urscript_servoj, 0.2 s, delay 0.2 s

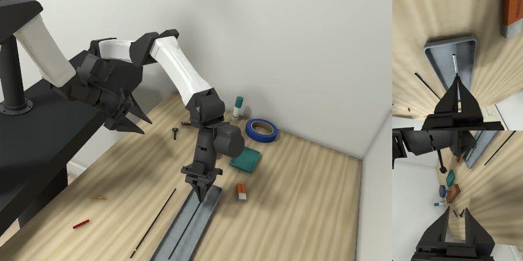R joints 69 17 136 -27 120 -73, 326 42 141, 72 46 -51, -40 -32 -86, 35. L joints 34 69 44 47 70 -61, 532 -40 30, 8 -46 -88, 98 -10 15, 3. Camera 590 -714 730, -13 80 -59, 95 27 16
servoj([1.1963, 0.3026, 2.3710, -0.4643, 2.0991, -1.2697]) # right
rq_move(137) # right
servoj([0.5865, 1.1986, 0.7599, 0.8279, 1.2248, -1.0621]) # left
rq_move(246) # left

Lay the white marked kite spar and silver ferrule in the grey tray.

servoj([0.5866, 1.2073, 0.7861, 0.7883, 1.2258, -1.0621]) # left
rq_move(201) # left
